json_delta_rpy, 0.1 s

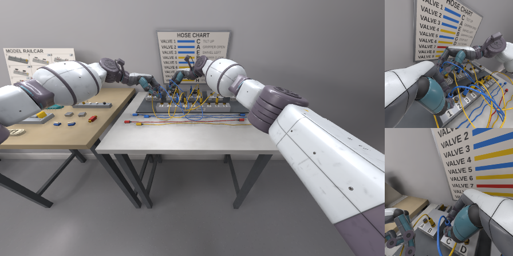R 1046 135 950, -18 70 -69, 96 26 1, 0, tips 20 43 153, 25 71 155, 9 56 78. L 930 187 953, -27 -68 -69, -93 37 0, 0, tips 22 -44 152, 24 -71 154, 9 -56 79. Base. Head 0 40. Camera 255 0 1271, 77 0 -64, 0 -100 0

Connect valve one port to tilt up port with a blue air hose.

{"right": {"position": {"x": 0.8, "y": 1.0, "z": -3.2}, "rotation": {"roll": 0.0, "pitch": 1.5, "yaw": -0.5}}, "left": {"position": {"x": 0.1, "y": -1.1, "z": -3.0}, "rotation": {"roll": -0.5, "pitch": -0.5, "yaw": 0.0}}}
